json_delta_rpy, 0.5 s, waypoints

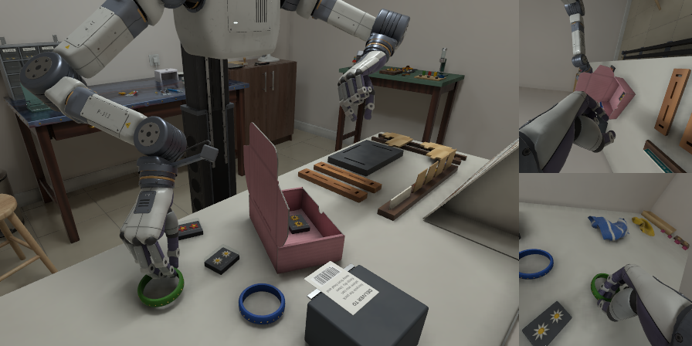R 466 -485 830, 18 11 -98, 50 -87 0, 3, tips 15 37 123, 23 55 125, 6 55 125, -10 40 64, -21 39 58. L 508 -3 1013, 45 -22 -87, 44 90 0, 10, tips 15 -29 124, 15 -65 125, 6 -44 74, -10 -40 66, -22 -39 60. Camera 896 -671 1224, -66 61 -44, 68 74 0

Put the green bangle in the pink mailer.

{"right": {"position": {"x": 85.8, "y": 32.6, "z": 68.4}, "rotation": {"roll": 0.0, "pitch": 0.0, "yaw": -4.9}, "grip": 0.00, "thumb": {"thumb_x": 1.0, "thumb_y": 10.0, "thumb_z": -3.0}, "index": {"index_x": -1.0, "index_y": -6.0, "index_z": -2.0}, "middle": {"middle_x": -0.4, "middle_y": -5.5, "middle_z": -2.1}, "ring": {"ring_x": 0.1, "ring_y": -0.1, "ring_z": -5.4}, "little": {"little_x": 0.4, "little_y": 0.1, "little_z": -4.3}}, "left": {"position": {"x": -0.2, "y": 0.0, "z": -0.3}, "thumb": {"thumb_x": 0.1, "thumb_y": 0.3, "thumb_z": 0.1}, "index": {"index_x": -0.2, "index_y": -0.5, "index_z": 0.1}, "middle": {"middle_x": -0.1, "middle_y": 0.1, "middle_z": 0.0}, "ring": {"ring_x": 0.0, "ring_y": 0.5, "ring_z": -0.6}, "little": {"little_x": 0.2, "little_y": 0.0, "little_z": 0.1}}}
